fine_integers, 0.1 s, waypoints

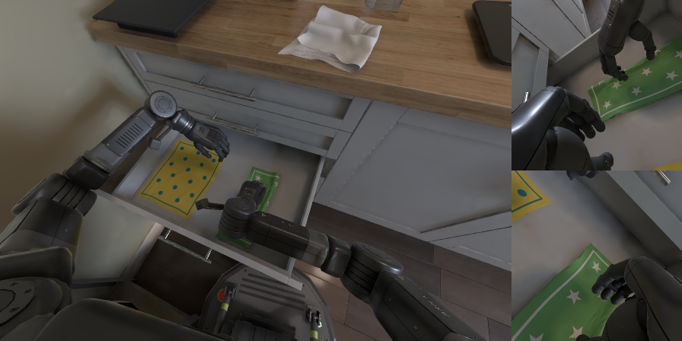R 400 132 532, 0 0 -100, 100 0 0, 54, tips 15 12 124, 21 81 125, 4 81 125, -12 82 121, -28 84 109. L 503 274 612, -1 0 -100, 0 100 0, 26, tips 15 -26 124, 21 -67 126, 4 -67 125, -13 -68 122, -27 -70 109. Base. Head 14 46. Camera 210 22 1155, 44 17 -88, 23 -97 -7
40049,13207,53247,-22266,-22161,-22,5376,1508,1249,12418,2073,8120,12513,392,8130,12517,-1209,8172,12139,-2769,8399,10915,50283,27359,61208,-44,-31364,65,2618,1493,-2601,12422,2102,-6711,12550,373,-6727,12502,-1264,-6779,12174,-2748,-6998,10919,0,0,0,2445,8039

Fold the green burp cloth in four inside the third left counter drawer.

40688,13976,50447,-24047,-20220,36,5392,1511,1235,12417,2070,8139,12514,396,8136,12513,-1207,8190,12141,-2759,8400,10916,50215,27339,61156,-182,-31372,49,2612,1490,-2611,12422,2078,-6792,12525,375,-6755,12511,-1261,-6806,12170,-2739,-7005,10916,4,-39,-3,2371,8086
